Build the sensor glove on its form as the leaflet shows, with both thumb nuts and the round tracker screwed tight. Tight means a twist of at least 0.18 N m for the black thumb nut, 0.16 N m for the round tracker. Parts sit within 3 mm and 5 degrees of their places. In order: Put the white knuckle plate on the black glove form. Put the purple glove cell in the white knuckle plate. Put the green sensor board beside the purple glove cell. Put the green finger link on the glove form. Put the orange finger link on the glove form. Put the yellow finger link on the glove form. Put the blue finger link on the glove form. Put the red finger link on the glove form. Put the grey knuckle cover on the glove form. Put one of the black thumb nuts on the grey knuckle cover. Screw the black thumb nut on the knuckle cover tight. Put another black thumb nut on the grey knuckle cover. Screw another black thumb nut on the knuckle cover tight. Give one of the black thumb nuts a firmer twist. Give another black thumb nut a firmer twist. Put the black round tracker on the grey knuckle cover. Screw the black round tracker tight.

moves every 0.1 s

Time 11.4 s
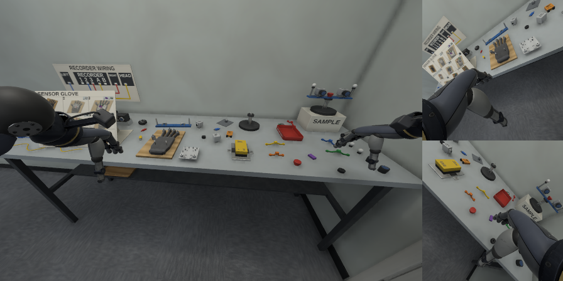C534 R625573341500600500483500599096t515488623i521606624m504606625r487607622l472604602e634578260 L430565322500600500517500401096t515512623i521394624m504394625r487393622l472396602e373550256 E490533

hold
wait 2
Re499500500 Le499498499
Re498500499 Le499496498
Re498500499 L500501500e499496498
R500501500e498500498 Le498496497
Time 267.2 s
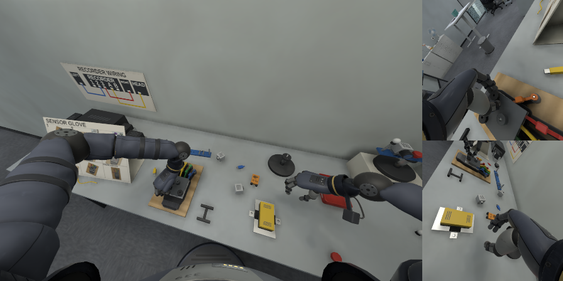C548 R585632300500600500423501564030t515524625i524570625m507570625r490540566l479539560e642546228 L453651314500600499572500569025t515475624i524435625m506434626r490458556l478459551e410566304 E500548

L501500499501478500500r500501504l500502505
L500500499500457500500m500498500r500502507l500501504e486506491
L498500500500448500500
L499500500500447500500r500499503l500500502
L499500500500447499500t500499500r500500502e471503479
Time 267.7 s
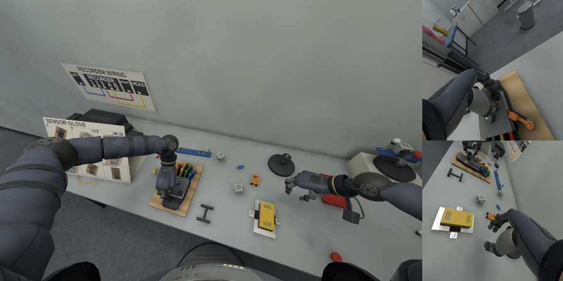C548 R585632300500600500423501564030t515524625i524570625m507570625r490540566l479539560e642546228 L453650313499600500506500600031t515477624i524430625m506430626r490459563l478460556e402569298 E500548

L499500500500447499500r500500502
L500500500500447499500l501500502
L500500499500447499500e467499468
L499500499500447500500r500501501
L499500499501448500500l500501501e470493465
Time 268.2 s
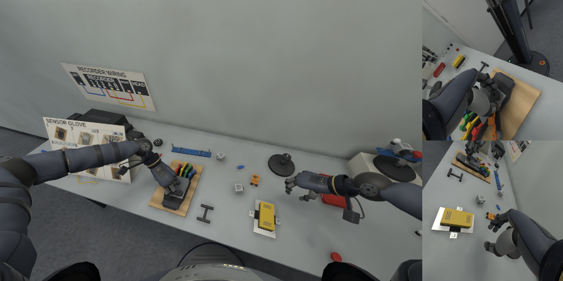C548 R585632300500600500423501564030t515524625i524570625m507570625r490540566l479539560e642546228 L453651313499600500418499558031t515476624i524430625m506430626r490459566l479460559e385569282 E500548

L500499500501449499500
L500500500501451499500
L500500499501459499500e484489478
L501500499501467499500
L501499500501471500500
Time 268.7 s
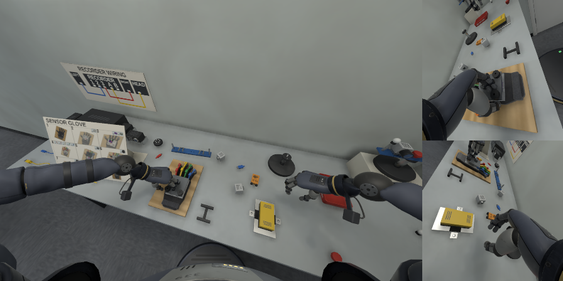C548 R585632300500600500423501564030t515524625i524570625m507570625r490540566l479539560e642546228 L453650314499600500402499478031t515476624i524430625m506430626r490460566l478461559e374563269 E500548

L501499499500471500500e493507482
L501499498500471499500e494517477
L500501499500471499500e496522477
L500500500500471500500e499525479
L499500500500467501500
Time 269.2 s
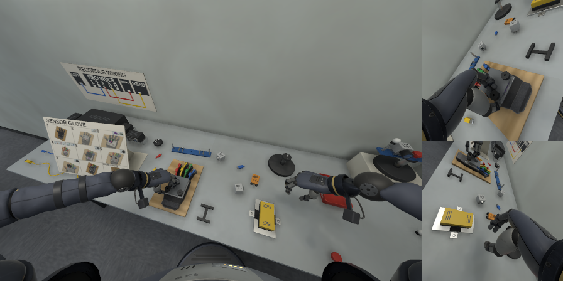C548 R585632300500600500423501564030t515524625i524570625m507570625r490540566l479539560e642546228 L453650313500600499428499430030t515476624i524430625m506430626r490460566l478461559e372572258 E500548

L500500501501462501500
L500500502501458500500
L501500501501453500500
L501500500501449500500
L500500500500447500500
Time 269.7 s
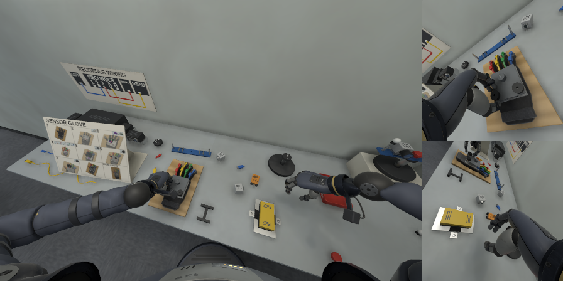C548 R585632300500600500423501564030t515524625i524570625m507570625r490540566l479539560e642546228 L453650314501600500504500400030t515476624i524430625m506430626r490460566l478461559e380590256 E500548

L500500500500450501500
L501500499500469502500
L502501499
L501501500499499501500
hold
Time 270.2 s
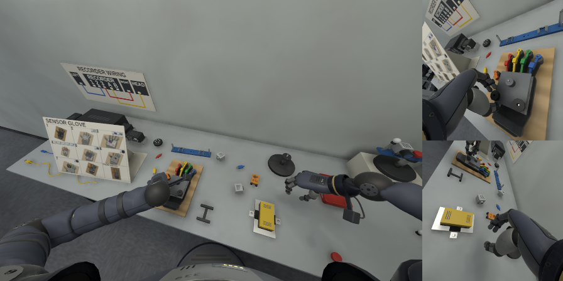C548 R585632300500600500423501564030t515524625i524570625m507570625r490540566l479539560e642546228 L453650313500600501550501414030t515476624i524430625m506430626r490460566l478461559e391602259 E500548

Lt500496500i500504500m500505500
hold
Lt500496500i500504500m500506500
Lt500496500i500505500m500506500
Lt501501500m500506500
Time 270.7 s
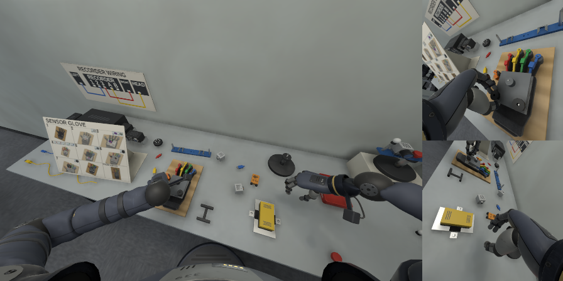C548 R585632300500600500423501564030t515524625i524570625m507570625r490540566l479539560e642546228 L453650313500600500550500413021t514472624i524436625m506437626r490460566l478461559e391602259 E500548

Li500505500m500501499
Lt501496500i499501500m500502499
Lt501489498i499502499m500504498r500499498l500499499
L500500499500504500500t501485496i499504498m500507497r500500497l501500497
L500500500500523500500t501489497m500506498r500500497l501499497e479478495
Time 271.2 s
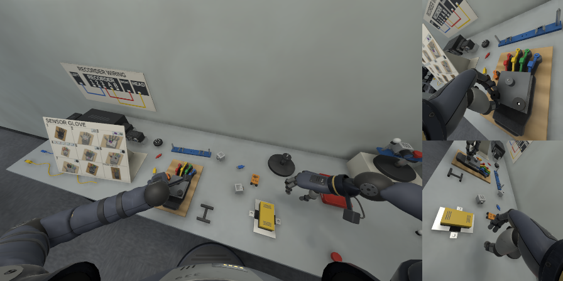C548 R585632300500600500423500564030t515524625i524570625m507570625r490540566l479539560e642546228 L453650313499600500543500410018t515471624i524437625m506438625r490460564l479461557e390602259 E500548

L500500501500543499500r500500497
L500500500500551499500r500500497l501499498
L500500499500552499500t500488497r500500497l500500498
L500500499500549499500t500487496i499506498m500506497r500500497l500500498
L500500499499545499500t500486496m500507497r500500497l500500498
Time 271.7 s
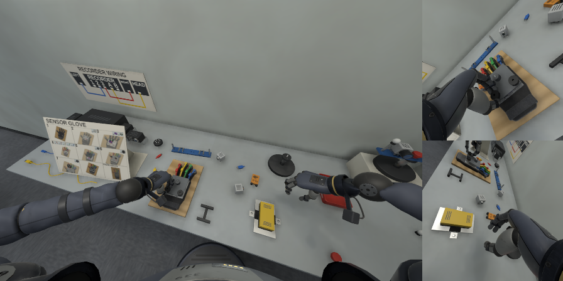C548 R585632300500600500423501564030t515524625i524570625m507570625r490540566l479539560e642546228 L453651313499600500453500412017t516470624i524437625m506438625r490460560l479460554e374581254 E500548

L500500499500540499500i499507498l500499498
L500500500500533499500t500487496r500499498l500499498e496477513
L501500500500529499500l500499498e499476520
L500500499500529500500
L500499500500529500500r499499499l500499499e504485519
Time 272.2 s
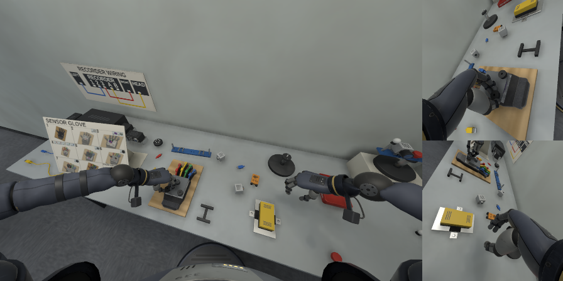C548 R585632300500600500423501564030t515524625i524570625m507570625r490540566l479539560e642546228 L453651313500600500411500455017t515470624i524437625m506439625r490459557l478459551e372568262 E500548

L500500500499529500500
L500500500500529500500
L500500499500532500500t499487496r500498499
L500500499499541500500e514506523
L500500500499548500500
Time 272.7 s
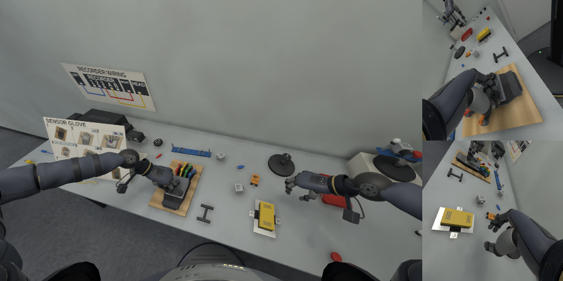C548 R585632300500600500423501564030t515524625i524570625m507570625r490540566l479539560e642546228 L453651314500600499402500520017t515470624i524437625m506438625r490457556l478458551e377567272 E500548

L500499500500552499500
L500499500500553499500e529507535
L500500500500553500500
L500499499500553501500e533500534
L500499500500553501500
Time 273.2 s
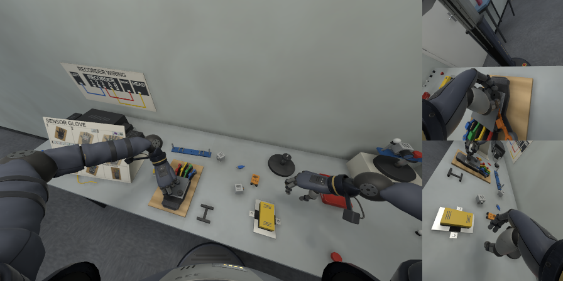C548 R585632300501600500423501564030t515524625i524570625m507570625r490540566l479539560e642546228 L453651313500600499465501594018t515471624i524437625m506439625r490457556l478458551e393570290 E500548

L500500500500553501500
L500499500500553500500e529496522
L500499500500553500500
L500500500501553501500e523492516
L500499500501547501500
